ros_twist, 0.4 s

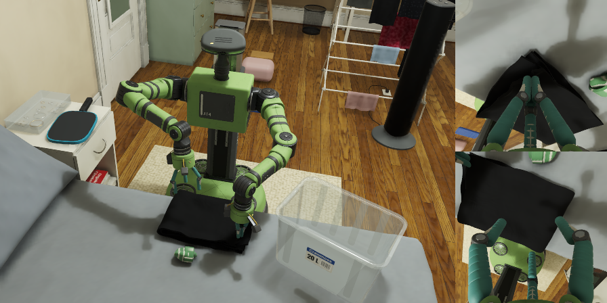R 523 -28 175, 20 17 -97, 77 -64 4, 89. L 612 198 69, 1 1 -100, 94 -34 1, 2. Camera 1692 280 1222, -80 -11 -58, -18 98 6

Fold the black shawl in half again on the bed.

right_twist: {linear: {x: 0.000, y: 0.000, z: 0.000}, angular: {x: 0.00, y: 0.00, z: 0.00}}
right_gripper: {position: 0.089}
left_twist: {linear: {x: -0.012, y: -0.023, z: -0.053}, angular: {x: -0.01, y: 0.02, z: 0.00}}
left_gripper: {position: 0.000}
